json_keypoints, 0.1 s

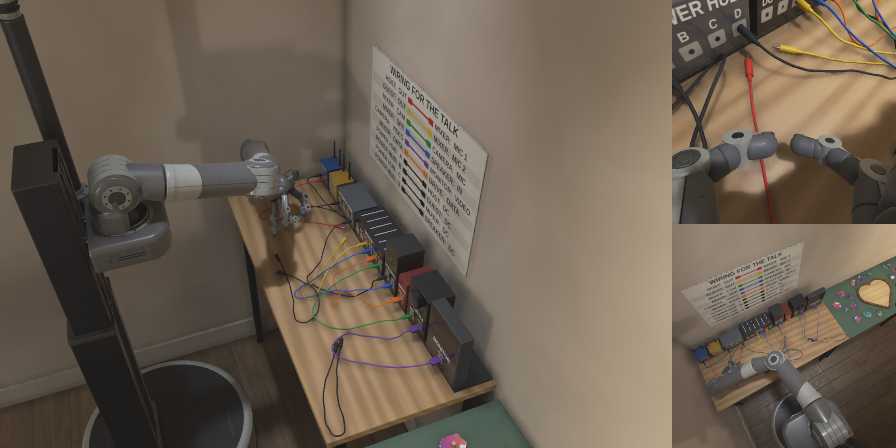R 610 239 42, 40 -59 -70, -74 -66 13, 12, tips 0 -19 158, 30 125 157, 0 16 160, -30 125 157. Base. Camera 155 -1349 1382, 26 72 -64, 94 -35 -1
{"arm": {"points": [561.8, 309.7, 126.4, 621.4, 248.9, 40.3, 597.9, 228.1, 44.6], "thumb": [0.0, -18.6, 157.8], "index": [30.3, 124.9, 156.9], "middle": [0.0, 16.3, 160.2], "ring": [-30.3, 125.0, 156.5]}, "base": [0.0, 0.0, 0.000]}

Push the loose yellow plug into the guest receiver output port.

{"arm": {"points": [561.1, 306.5, 104.7, 620.4, 242.4, 20.9, 596.6, 222.2, 25.4], "thumb": [0.0, -18.4, 157.7], "index": [30.3, 124.8, 157.0], "middle": [0.0, 16.6, 160.4], "ring": [-30.3, 124.7, 156.9]}, "base": [0.1, 0.0, 0.000]}
